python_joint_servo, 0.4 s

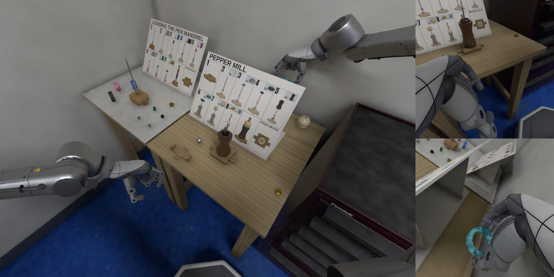R joints 93 65 -127 60 -9 40 108, 765 -402 201, 1 -1 -100, 75 66 0, 51, tips 13 16 134, 26 83 136, 7 84 135, -11 44 66. L joints 47 74 -78 136 77 -28 21, 400 144 63, -39 -28 -88, -58 81 0, 27, tips 15 -21 122, 17 -81 123, 7 -47 80, -11 -43 71. Torso joints 729. Base. Camera 133 -9 624, 64 -7 -76, -11 -99 0
right.servo_j([1.616, 1.139, -2.208, 1.047, -0.156, 0.698, 1.879])
right.gripper.move(0.051)
right.move_thumb(0.013, 0.016, 0.134)
right.move_index(0.026, 0.083, 0.136)
right.move_middle(0.007, 0.084, 0.135)
right.move_ring(-0.011, 0.044, 0.066)
left.servo_j([0.829, 1.292, -1.365, 2.372, 1.338, -0.491, 0.364])
left.gripper.move(0.027)
left.move_thumb(0.015, -0.021, 0.122)
left.move_index(0.017, -0.081, 0.123)
left.move_middle(0.007, -0.047, 0.080)
left.move_ring(-0.011, -0.043, 0.071)
torso.move(0.729)
base.move(0.000, 0.000, 0.000)

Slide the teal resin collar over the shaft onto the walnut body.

right.servo_j([1.786, 1.220, -2.195, 1.190, -0.312, 0.776, 1.996])
right.gripper.move(0.036)
right.move_thumb(0.013, 0.022, 0.134)
right.move_index(0.025, 0.079, 0.135)
left.servo_j([0.827, 1.291, -1.365, 2.372, 1.335, -0.490, 0.365])
left.move_thumb(0.015, -0.020, 0.122)
left.move_index(0.016, -0.082, 0.123)
